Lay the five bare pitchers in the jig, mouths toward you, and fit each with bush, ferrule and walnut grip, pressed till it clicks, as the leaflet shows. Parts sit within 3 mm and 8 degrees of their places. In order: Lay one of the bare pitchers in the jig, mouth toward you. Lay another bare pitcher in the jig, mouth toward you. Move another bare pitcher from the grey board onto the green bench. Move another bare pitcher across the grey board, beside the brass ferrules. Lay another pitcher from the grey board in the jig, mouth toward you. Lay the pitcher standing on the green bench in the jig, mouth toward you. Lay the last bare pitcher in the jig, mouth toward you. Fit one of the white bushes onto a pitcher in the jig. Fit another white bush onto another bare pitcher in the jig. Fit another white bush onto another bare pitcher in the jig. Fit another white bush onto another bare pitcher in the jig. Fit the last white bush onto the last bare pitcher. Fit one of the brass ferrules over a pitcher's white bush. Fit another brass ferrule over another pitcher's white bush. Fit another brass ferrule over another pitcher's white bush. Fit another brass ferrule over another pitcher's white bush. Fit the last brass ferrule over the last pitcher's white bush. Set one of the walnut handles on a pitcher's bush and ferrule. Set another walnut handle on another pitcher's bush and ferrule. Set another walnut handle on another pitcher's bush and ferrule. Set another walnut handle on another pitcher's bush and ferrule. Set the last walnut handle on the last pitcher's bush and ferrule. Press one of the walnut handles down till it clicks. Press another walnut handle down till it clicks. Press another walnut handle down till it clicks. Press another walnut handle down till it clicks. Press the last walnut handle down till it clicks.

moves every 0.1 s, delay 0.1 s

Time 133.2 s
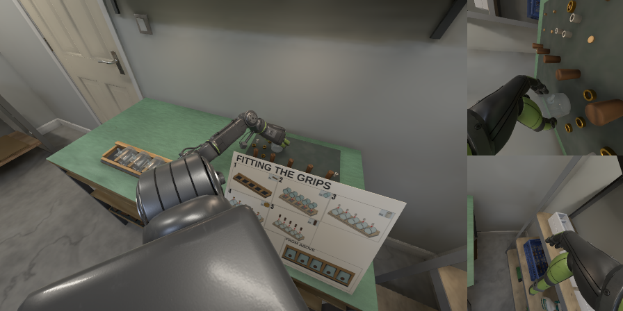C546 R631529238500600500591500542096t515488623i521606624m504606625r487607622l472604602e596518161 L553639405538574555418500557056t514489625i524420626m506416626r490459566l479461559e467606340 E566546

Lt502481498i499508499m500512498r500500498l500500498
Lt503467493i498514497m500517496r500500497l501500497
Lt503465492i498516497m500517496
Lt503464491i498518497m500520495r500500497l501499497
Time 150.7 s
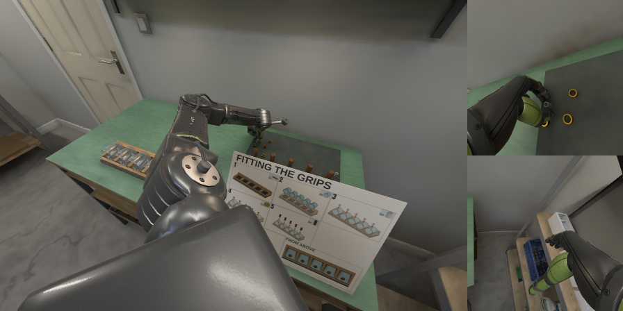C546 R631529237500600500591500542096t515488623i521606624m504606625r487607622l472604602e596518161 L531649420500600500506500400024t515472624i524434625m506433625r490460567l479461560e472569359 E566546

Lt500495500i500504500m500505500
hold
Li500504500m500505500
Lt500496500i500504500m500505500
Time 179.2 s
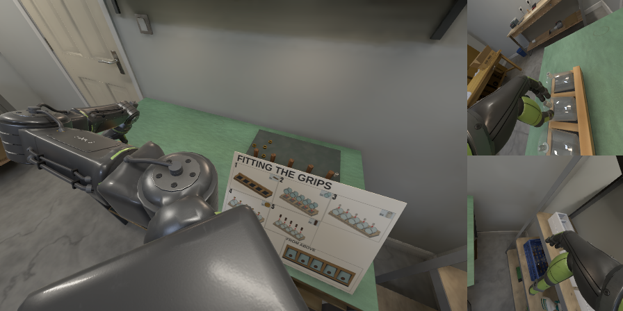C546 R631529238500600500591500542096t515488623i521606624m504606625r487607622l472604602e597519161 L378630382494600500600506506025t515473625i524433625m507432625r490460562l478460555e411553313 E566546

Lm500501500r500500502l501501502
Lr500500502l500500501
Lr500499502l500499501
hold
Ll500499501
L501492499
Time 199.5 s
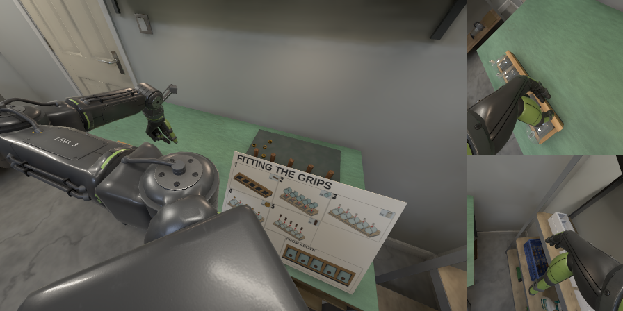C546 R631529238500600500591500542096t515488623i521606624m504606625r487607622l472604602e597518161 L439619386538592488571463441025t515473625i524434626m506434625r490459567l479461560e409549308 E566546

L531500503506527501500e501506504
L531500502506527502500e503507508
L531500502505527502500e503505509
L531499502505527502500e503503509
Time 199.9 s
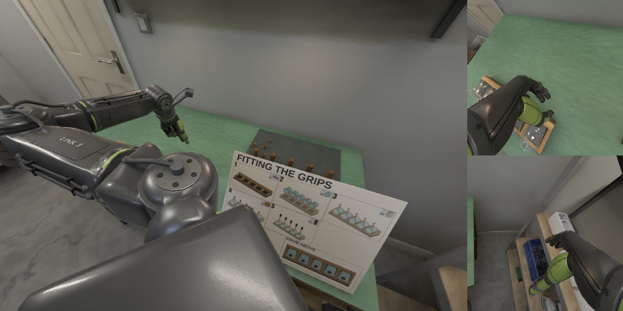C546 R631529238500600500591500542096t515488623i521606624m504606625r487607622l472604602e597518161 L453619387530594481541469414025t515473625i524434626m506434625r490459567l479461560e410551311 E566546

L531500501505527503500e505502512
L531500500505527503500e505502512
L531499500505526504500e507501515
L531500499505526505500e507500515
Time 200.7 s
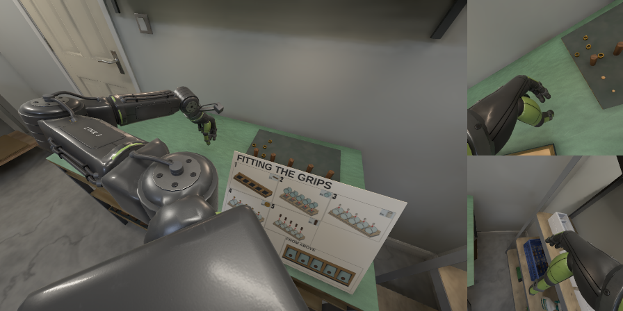C546 R631529238500600500591500542096t515488623i521606624m504606625r487607622l472604602e596519161 L479620388500598480465482408025t515473625i524434626m506434625r490459567l479461560e417552325 E566546

Re500497499 L531500497504526504500e513501519
L531500496503527504500e514500519
L530502495502527505500
L530500495503527504500
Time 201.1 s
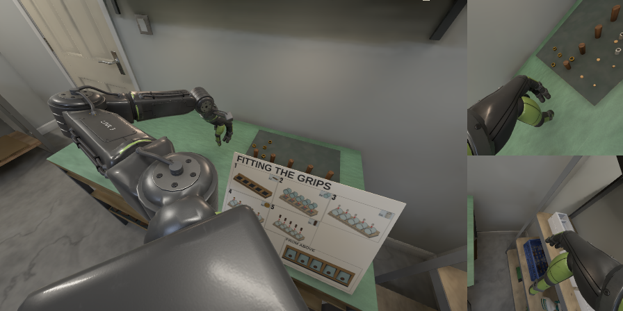C546 R631529238500600499591500542096t515488623i521606624m504606625r487607622l472604602e596518161 L492622387487598487432482429025t515473625i524434626m506434625r490459567l479461560e423552334 E566546

L529500495503527503500
L529500494502527503500
L529501491501527503500
L529501490500527502500
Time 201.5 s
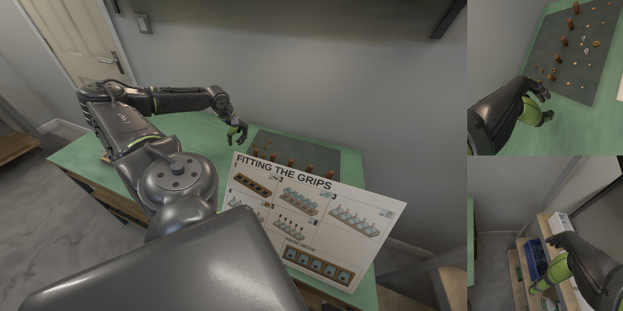C546 R631529238500600500591500542096t515488623i521606624m504606625r487607622l472604602e596518161 L505622385478598498410479462025t515473625i524434626m506434625r490459567l479461560e432553342 E566546

L529501489500528500500
L528500488499528500500
L527500487499528500500
L528500487499527499500
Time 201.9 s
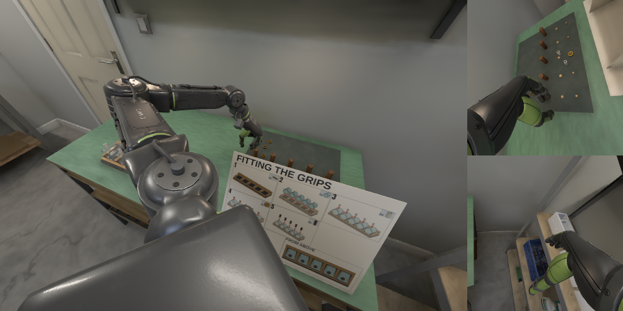C546 R631529238500600499591500542096t515488623i521606624m504606625r487607622l472604602e596518161 L518623381478597506403478504025t515473625i524434626m506434625r490459567l479461560e442554349 E566546

L527501484498527498500
L527501482496527497500
L526501480495527495500
L525501478494527494500
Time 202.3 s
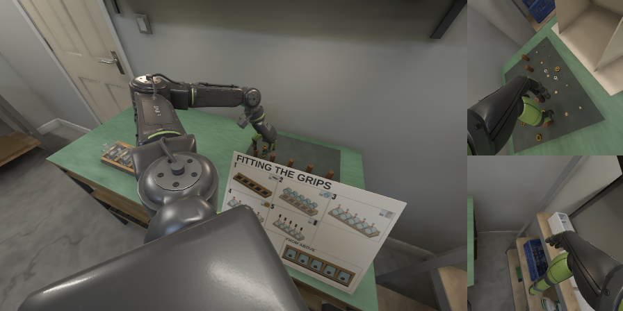C546 R631529238500600499591500542096t515488623i521606624m504606625r487607622l472604602e596518161 L530624374485598509412482544025t515473625i524434626m506434625r490459567l479461560e453555355 E566546

L524501478494525494500
L523501479494523494500
L520509481495520495500
L517519485496517496500e528505507
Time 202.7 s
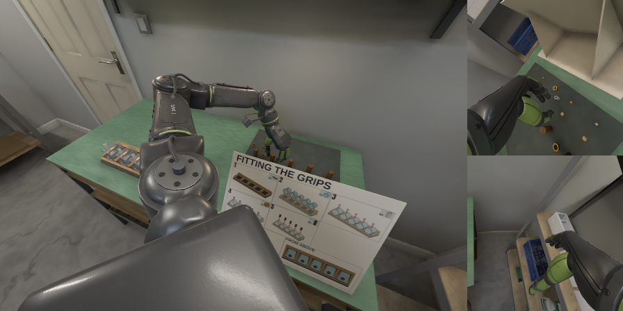C546 R631529238500600500591500542096t515488623i521606624m504606625r487607622l472604602e596518161 L541626365497600504433495574025t515473625i524434626m506434625r490459567l479461560e464557359 E566546

L511527490497511498500e525505505
L506530495499506499500e520506503
L501525497500502499500
L499516498
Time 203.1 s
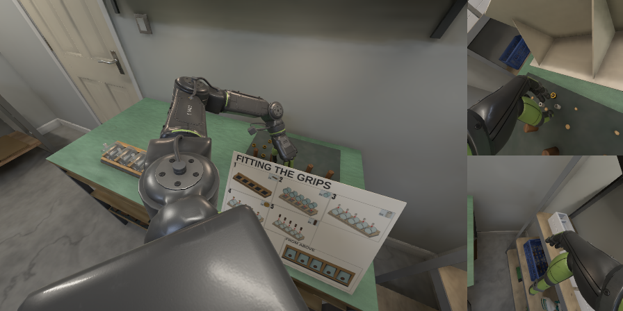C546 R631529238500600499591500542096t515488623i521606624m504606625r487607622l472604602e596518161 L546638362499600500445500584025t515473625i524434626m506434625r490459567l479461560e473559361 E566546

L499508499
L500504499500500500500
L500501499
hold
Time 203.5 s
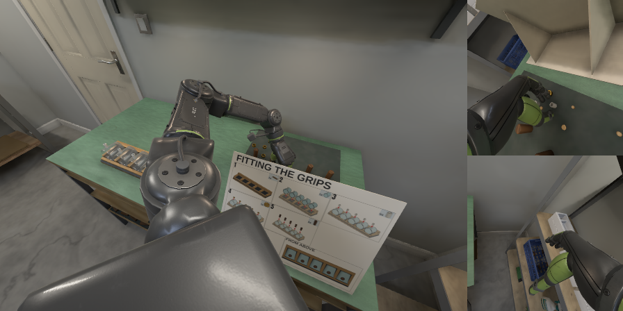C546 R631529238500600500591500542096t515488623i521606624m504606625r487607622l472604602e596518161 L546642362500600500445500583025t515473625i524434626m506434625r490459567l479461560e474560361 E566546

hold
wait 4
L499498498
hold
hold
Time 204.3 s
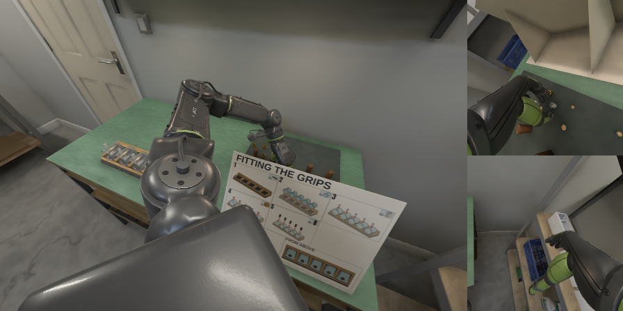C546 R631529238500600500591500542096t515488623i521606624m504606625r487607622l472604602e596518161 L545642361500600500445500583025t515473625i524434626m506434625r490459567l479461560e473560361 E566546

L500507498
L501514497
L501515497
L501511498
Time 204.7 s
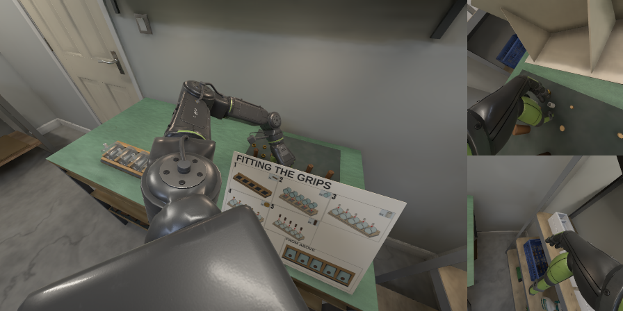C546 R631529238500600500591500542096t515488623i521606624m504606625r487607622l472604602e596518161 L546646361500600500445500583025t515473625i524434626m506434625r490459567l479461560e476562361 E566546

L500506498
hold
hold
Lt500494500i500506500m500504501
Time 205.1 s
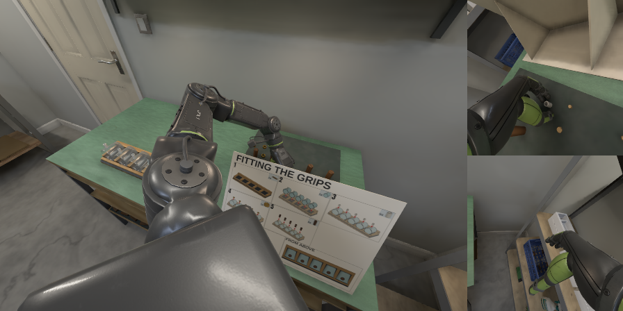C546 R631529238500600499591500542096t515488623i521606624m504606625r487607622l472604602e596518161 L546649361500600500445500583025t515473625i524434626m506434625r490459567l479461560e476563361 E566546

hold
Lt500494500i500507500m500505500
Lt500494500i500507500m500506500
Lt500495500i500507500m500506500
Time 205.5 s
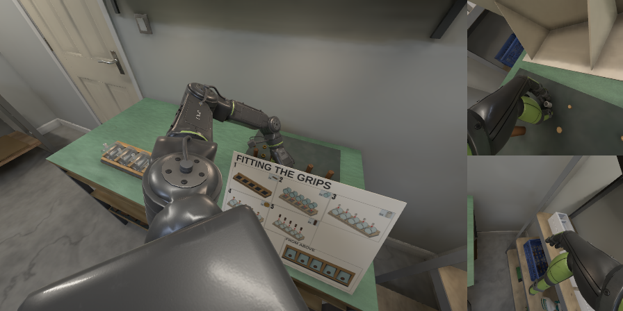C546 R631529238500600500591500542096t515488623i521606624m504606625r487607622l472604602e596518161 L546649361500600500445500583013t515467625i524440626m506439626r490459567l479461560e476563361 E566546

Lt500495500i500507500m500506500
Lt500499499i500503499m500506499
Lt501496499i499504499m500502499
Lt501490497i498506498m500503498r500500498l500500499
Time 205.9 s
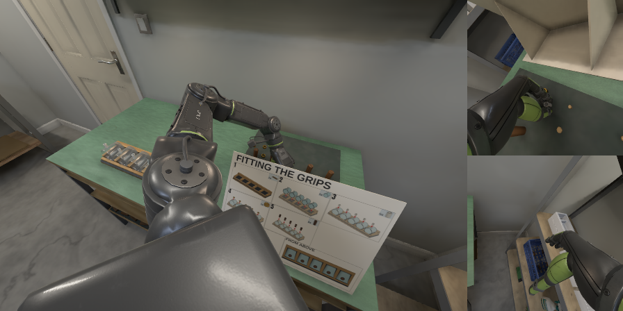C546 R631529238500600500591500542096t515488623i521606624m504606625r487607622l472604602e596518161 L546649361500600500445500583005t515465625i524446626m506445626r490459567l479461560e476563361 E566546

Lt502484495i498507497m500504497r500500497l501500497
Lt501487496
Lr500500497l501499497
Lr500500497l501500497
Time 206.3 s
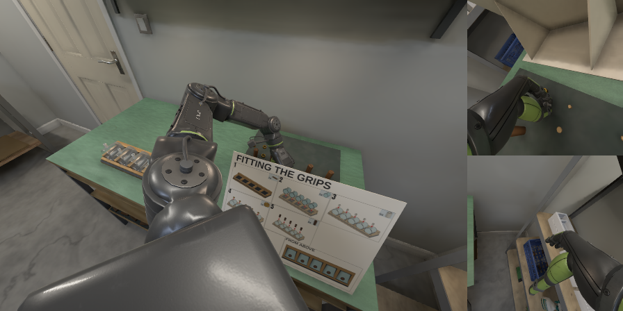C546 R631529238500600500591500542096t515488623i521606624m504606625r487607622l472604602e596518161 L546649361500600500445500583003t515463624i524447626m506444625r490460564l479461557e476563361 E566546

Lm500506497r500500497
Lt502488496r500500497l500500498
L499497499r500500497l500500498
L499488499t502489497i499505499m499505498l500499498
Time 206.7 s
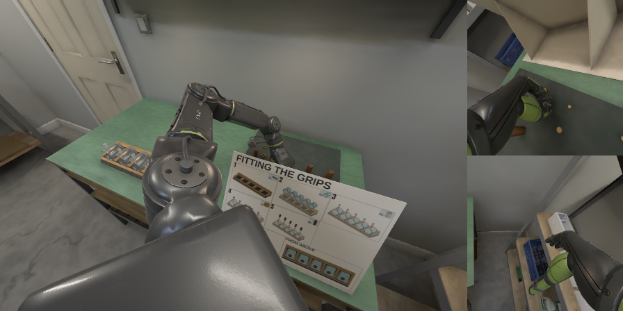C546 R631529238500600500591500542096t515488623i521606624m504606625r487607622l472604602e596518161 L546649361500600500445500583003t515463624i524447625m506444625r490460560l479461554e476562361 E566546

L500476499t501490497r500499497l500499498
L500461499m500505498
L497451499t501491497i498505498l500499499
L488446502503498496500r500499499
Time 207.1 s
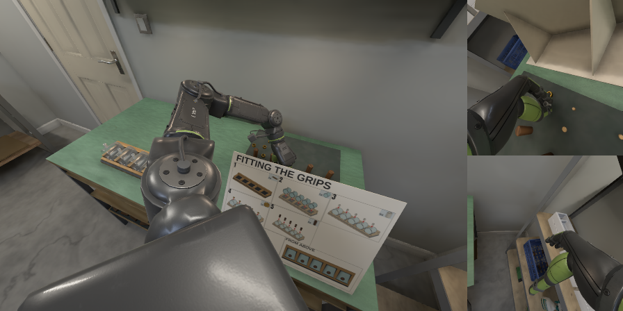C546 R631529238500600499591500542096t515488623i521606624m504606625r487607622l472604602e596518161 L546636361500600500445500583002t515462624i524447626m506443625r490459557l479460552e470558360 E566546

L476449506506495492500l500499499
L459466511509492488500r499499499
Re500499501 L446483515512490484500r499499499e426497466
L440493516513490483500
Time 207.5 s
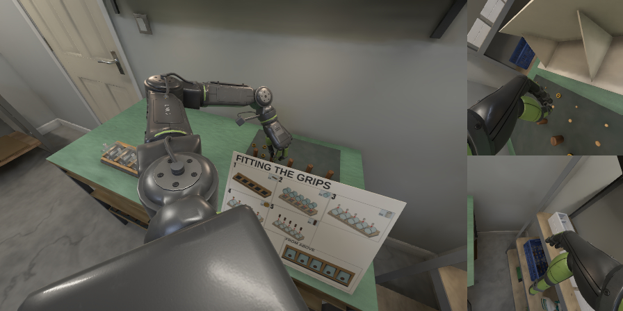C546 R631529238500600500591501542096t515488623i521606624m504606625r487607622l472604602e595518161 L533619365514598512437499578003t515463624i524447626m506443625r490458556l478458551e443555350 E566546

L440495514511490484500
L439496512509491487500
L439496511507492489500
L438496509504493491500
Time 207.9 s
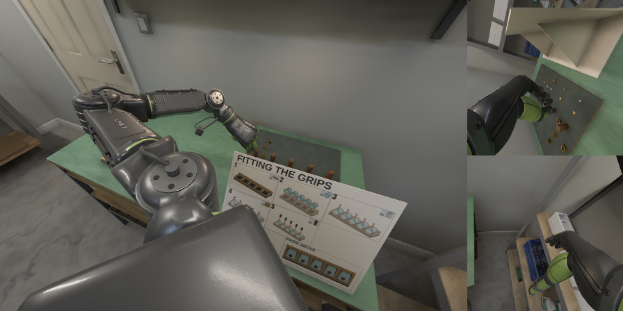C546 R631529238500600500591500542096t515488623i521606624m504606625r487607622l472604602e596518161 L508616372532589531427503568003t515463624i524447626m506443625r490458556l478458551e419557328 E566546

L437496507502495493500
L438496504500496496500
L438496503499497499500
L439496501497498502500
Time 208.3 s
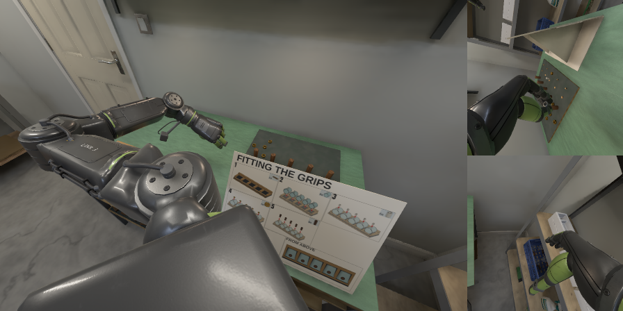C546 R631529238500600500591500542096t515488623i521606624m504606625r487607622l472604602e596518161 L480615375538585536422508562003t515463624i524447626m506443625r490458556l478458551e410562311 E566546

L439496498494499504500
L440496496492501506500
L440496495491502509500
L441496493490502512500
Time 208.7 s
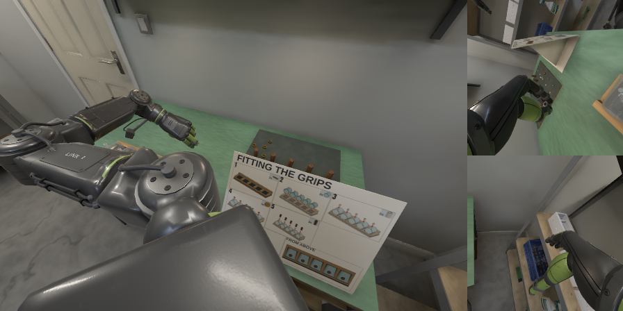C546 R631529238500600500591500542096t515488623i521606624m504606625r487607622l472604602e596518161 L453613374533590529421509561003t515463624i524447626m506443625r490458556l478458551e409558307 E566546

L442496492488503515500e504478512
L447497491487504516500e507477518
L453498491487504516500e509479519
L461498492489504515500
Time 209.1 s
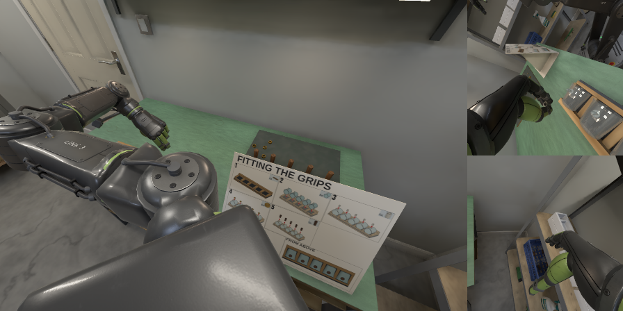C546 R631529238500600500591500542096t515488623i521606624m504606625r487607622l472604602e596518161 L427613369515598512423504563003t515463624i524447626m506443625r490458556l478458551e411550313 E566546

L469498493491503512500
L482503496495502508500
L493507498498501505500
L498506499
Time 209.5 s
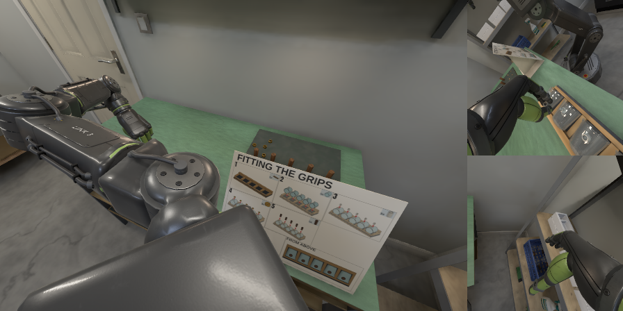C546 R631528238500600500591500542096t515488623i521606624m504606625r487607622l472604602e596518161 L415613367501600501425500566003t515463624i524447626m506443625r490458556l478458551e413547316 E566546

L500502500499500501500
L500500500
Lt500491497i499504499r500499500
L501499499
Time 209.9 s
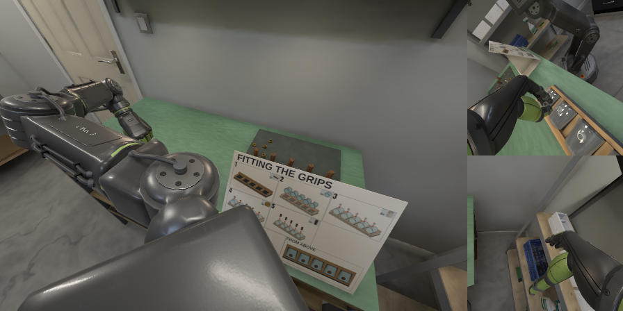C546 R631528238500600500591500542096t515488623i521606624m504606625r487607622l472604602e596518161 L414615367500600500425500566003t515463624i524447626m506443625r490458556l478458551e413548317 E566546

hold
hold
Lt501493498i499503499m499505498
Lt500494498m499504498r500500501l500500501
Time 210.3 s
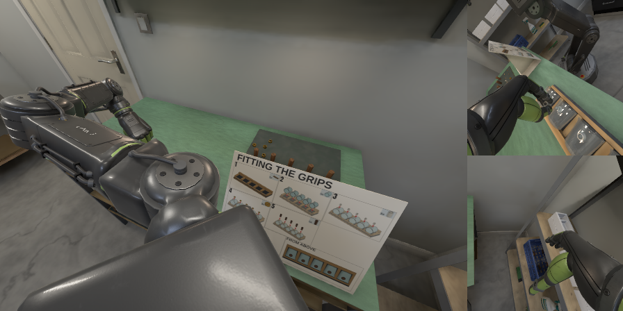C546 R631528238500600500591500542096t515488623i521606624m504606625r487607622l472604602e596518161 L414615367500600500425500566003t515463624i524447626m506443626r490457556l478458551e413548317 E566546

L501499499r500501501l500500502
L502499499r500501502
Ll501501501
hold
